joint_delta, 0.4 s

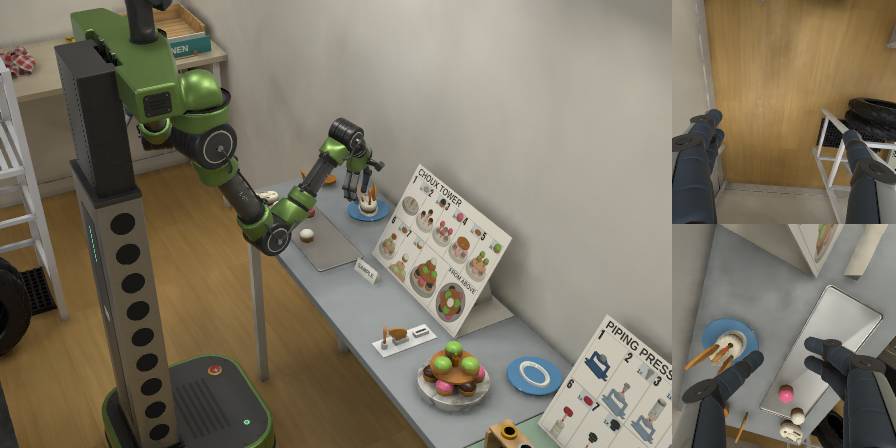R joints -13 20 111 11 -92 167, 578 -87 149, 0 0 -100, -86 -50 0, 44, tips 0 -31 146, 12 30 147, -12 30 147. L joints 72 31 76 -42 -114 -88, 181 759 57, 0 0 -100, -100 0 0, 126, tips 0 75 145, 12 -74 147, -12 -74 147. Torso joints 575. Base. Camera -483 -1918 1444, 39 73 -55, 88 -48 -1

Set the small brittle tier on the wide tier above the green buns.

R389567386484554516499t500500500i500500500m500500500 L500500501500500500500 B500500500
